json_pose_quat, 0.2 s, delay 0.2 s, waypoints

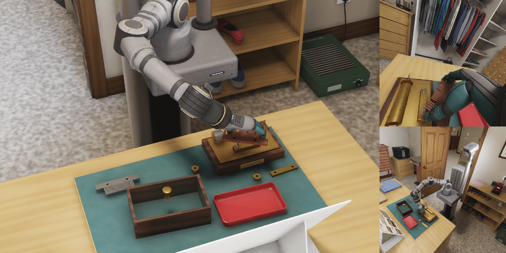R 545 51 124, -32 25 -91, 53 85 5, 71, tips 13 -2 105, 20 84 105, 6 79 105. Base. Camera 1693 -472 1221, -73 23 -65, 33 94 -3
{"arm": {"position": [0.545, 0.051, 0.124], "rotation": [0.193, -0.263, -0.942, -0.079], "gripper": 0.071, "thumb": [0.013, -0.002, 0.105], "index": [0.020, 0.084, 0.105], "middle": [0.006, 0.079, 0.105]}, "base": [0.000, 0.000, 0.000]}

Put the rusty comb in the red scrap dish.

{"arm": {"position": [0.573, 0.041, 0.129], "rotation": [0.178, -0.474, -0.853, -0.131], "gripper": 0.057, "thumb": [0.013, 0.031, 0.103], "index": [0.019, 0.064, 0.107], "middle": [0.006, 0.064, 0.104]}}
